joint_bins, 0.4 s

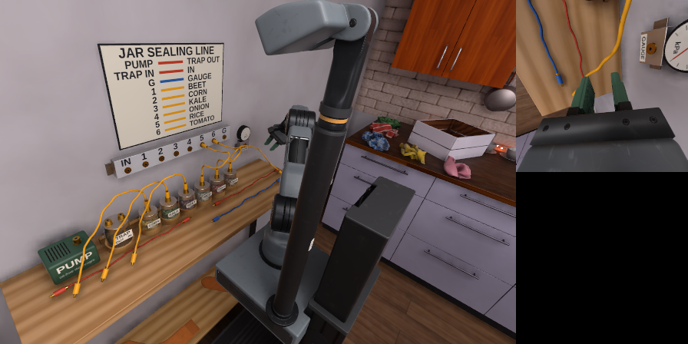R joints 56 44 68 32 72 17, 456 -417 192, 41 30 -86, 90 3 44, 30. Torso joints 541. Base. Camera -214 551 757, 51 -68 -53, -76 -65 10

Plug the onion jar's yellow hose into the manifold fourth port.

146 137 133 142 116 159 80 128 128 128 128
